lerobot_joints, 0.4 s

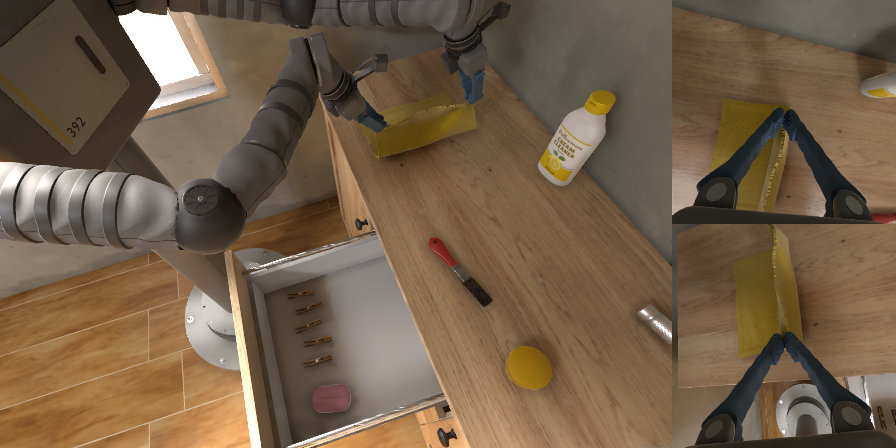R joints 73 -7 -88 80 72 -81 85, 538 250 324, 41 35 -84, 51 -85 -11, 2. L joints 63 29 -47 60 71 -106 -96, 745 368 325, 31 21 -93, 54 -84 0, 1. Camera 643 -361 902, -20 49 -85, 97 22 -10
{"right_j1.pos": 73.1, "right_j2.pos": -6.6, "right_j3.pos": -87.6, "right_j4.pos": 80.1, "right_j5.pos": 72.0, "right_j6.pos": -81.5, "right_j7.pos": 84.7, "right_grip.pos": 2, "left_j1.pos": 63.3, "left_j2.pos": 29.0, "left_j3.pos": -47.2, "left_j4.pos": 60.2, "left_j5.pos": 71.0, "left_j6.pos": -105.5, "left_j7.pos": -96.4, "left_grip.pos": 1}

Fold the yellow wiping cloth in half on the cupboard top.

{"right_j1.pos": 67.6, "right_j2.pos": -15.8, "right_j3.pos": -89.5, "right_j4.pos": 70.8, "right_j5.pos": 66.1, "right_j6.pos": -73.7, "right_j7.pos": 85.5, "right_grip.pos": 3, "left_j1.pos": 55.0, "left_j2.pos": 39.5, "left_j3.pos": -44.7, "left_j4.pos": 68.4, "left_j5.pos": 72.2, "left_j6.pos": -100.4, "left_j7.pos": -100.6, "left_grip.pos": 2}
